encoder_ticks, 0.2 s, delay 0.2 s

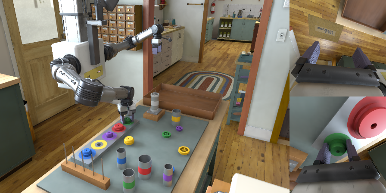R joints 91 38 -114 126 -104 71 135, 380 -136 867, 0 0 -100, -70 -72 0, 46. L joints -8 88 35 113 99 -115 24, 346 516 1135, 0 0 -100, 0 -100 0, 94. Torso joints 464. Base. Camera 878 -1160 1513, -32 86 -40, 93 36 0
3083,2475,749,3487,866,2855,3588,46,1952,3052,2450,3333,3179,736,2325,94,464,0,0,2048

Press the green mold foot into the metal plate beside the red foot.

3083,2477,751,3486,867,2856,3586,61,1952,3054,2450,3332,3181,736,2325,94,463,0,0,2048
